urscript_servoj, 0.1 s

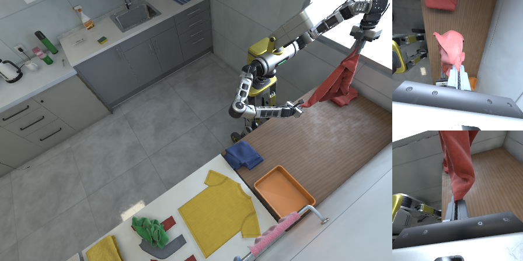R joints 94 58 -109 119 -43 30 -65, 372 -50 256, 0 86 -51, 100 0 0, 3. L joints 146 30 -102 75 126 -109 -51, 410 162 597, 20 -2 -98, 97 -16 20, 3. Torso joints 462. Base. Camera 706 -923 1345, -49 18 -86, 55 82 -14
servoj([1.6383, 1.0115, -1.9110, 2.0856, -0.7481, 0.5213, -1.1279]) # right
rq_move(248) # right
servoj([2.5506, 0.5185, -1.7789, 1.3106, 2.2014, -1.9045, -0.8932]) # left
rq_move(249) # left
set_torso([0.462])
set_base([0.000, 0.000, 0.0000])

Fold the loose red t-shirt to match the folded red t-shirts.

servoj([1.7763, 1.0324, -1.9835, 2.1228, -0.8391, 0.5805, -0.9899]) # right
rq_move(243) # right
servoj([2.5647, 0.5260, -1.7857, 1.3338, 2.2014, -1.9045, -0.8268]) # left
set_base([0.000, 0.000, 0.0001])
